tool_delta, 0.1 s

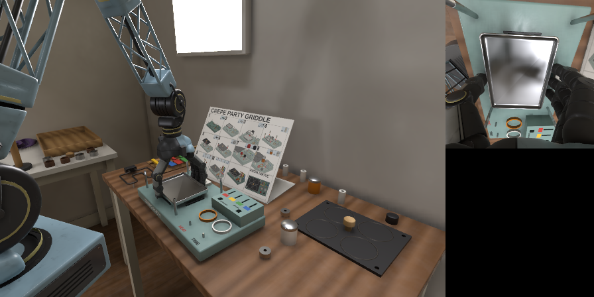R -159 409 789, 4 100 3, 80 -5 60, 125, tips 0 -79 176, 30 70 177, 0 70 178, -30 70 178. Base. Camera 484, -1 34 94, 100 3 0

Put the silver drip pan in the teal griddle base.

R500500505500501500485t500514503i500492501m500493501r500493501 B500500500
